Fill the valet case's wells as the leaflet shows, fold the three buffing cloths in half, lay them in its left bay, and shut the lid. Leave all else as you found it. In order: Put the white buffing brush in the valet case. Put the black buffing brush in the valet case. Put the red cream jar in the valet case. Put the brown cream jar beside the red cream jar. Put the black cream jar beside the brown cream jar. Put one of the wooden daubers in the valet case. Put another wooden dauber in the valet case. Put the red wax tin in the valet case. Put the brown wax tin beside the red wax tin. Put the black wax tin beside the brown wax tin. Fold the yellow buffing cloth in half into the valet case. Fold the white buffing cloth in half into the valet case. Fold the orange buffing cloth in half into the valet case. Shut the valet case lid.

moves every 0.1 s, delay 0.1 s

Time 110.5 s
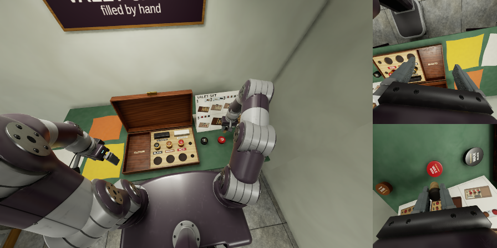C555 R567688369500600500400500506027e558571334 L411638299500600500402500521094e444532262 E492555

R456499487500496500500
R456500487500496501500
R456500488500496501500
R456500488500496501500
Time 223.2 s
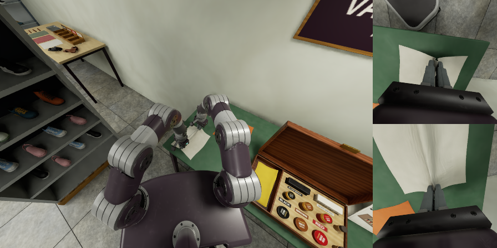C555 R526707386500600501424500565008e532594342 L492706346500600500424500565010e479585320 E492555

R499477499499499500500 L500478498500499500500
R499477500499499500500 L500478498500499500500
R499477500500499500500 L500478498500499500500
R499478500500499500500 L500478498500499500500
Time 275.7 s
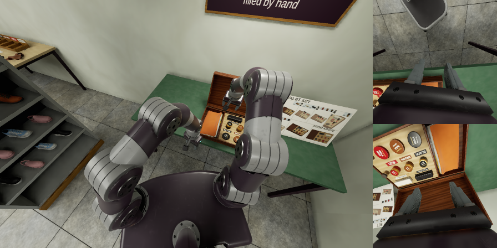C555 R571645390516593533411499545076e551551316 L509676334500600500421500561049e483562301 E492555

R530469521511497494504
R530470522511497494500
R530470524512497495504
R530472525512497495500
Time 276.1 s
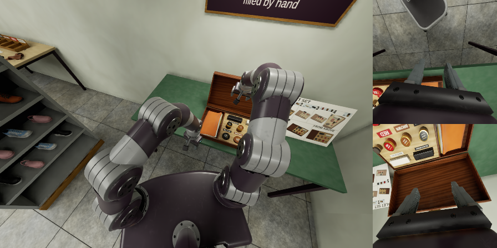C555 R585633400521586547409500541084e554549314 L509676334500600500421500561049e483562301 E492555

R529474526511498494500
R527478529510498495500
R524483532510498496500
R522490535508499496500
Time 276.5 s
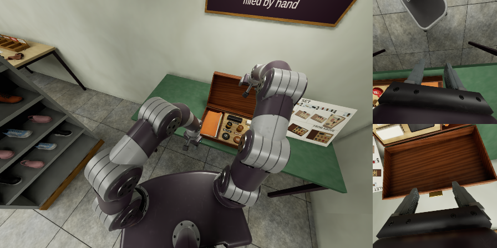C555 R597623412524576560407500537084e559551316 L509676334500600500421500561049e483562301 E492555

R519495538507500497503
R516499535506500498500
R512501529505500498500
R508501522
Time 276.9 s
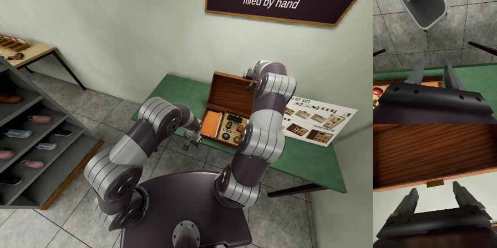C555 R605622427527569567407500537087e564560325 L509676333500600500421500561049e483562301 E492555

R505500515503500499500
R502499507
hold
hold
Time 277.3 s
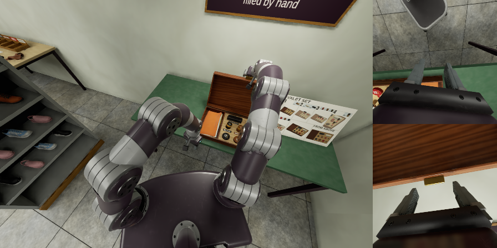C555 R607622433527567569407500537087e566566330 L509676333500600500421500561049e483562301 E492555

hold
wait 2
R498499499
hold
hold
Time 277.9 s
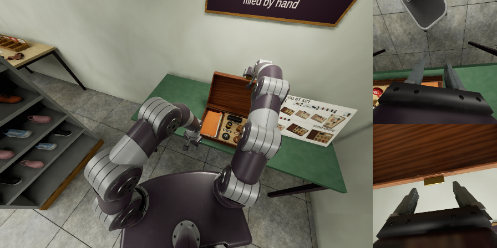C555 R607622433527567569407500537087e566566330 L509676333500600500421500561049e483562301 E492555

hold
R500501501
R501504503
R502508506
R503509509
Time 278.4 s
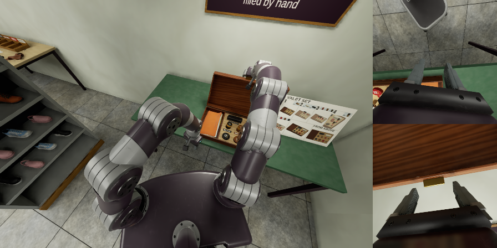C555 R608624435527567569407500537087e567568331 L509676333500600500421500561049e483562301 E492555

R504510510
R504510509
R503508507
R501505505
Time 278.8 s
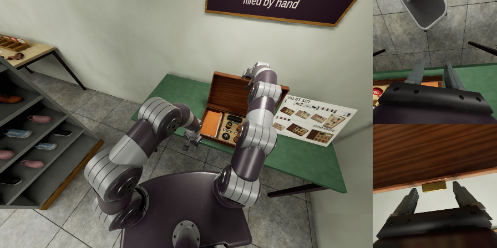C555 R610629439527567569407500537087e568575335 L509676333500600500421500561049e483562301 E492555

R500501502
hold
hold
R499499498501500500492
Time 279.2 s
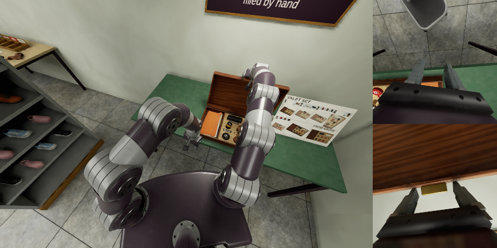C555 R610630440527567569407500537087e569578336 L509676333500600500421500561049e483562301 E492555

hold
R499498498500500500492
hold
R499498499500500500492
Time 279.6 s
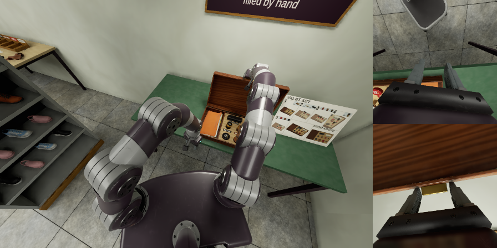C555 R610630440527567569407500537070e569577336 L509676333500600500421500561049e483562301 E492555

hold
R499498499500500500492
hold
hold
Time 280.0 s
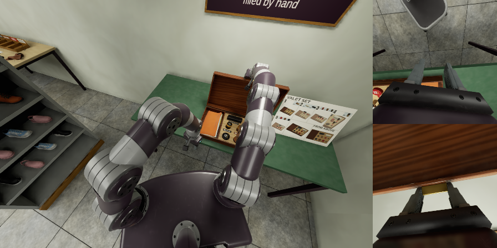C555 R610630440527567569407500537060e569578337 L509676333500600500421500561049e483562301 E492555

hold
R498498498500501500492
hold
hold
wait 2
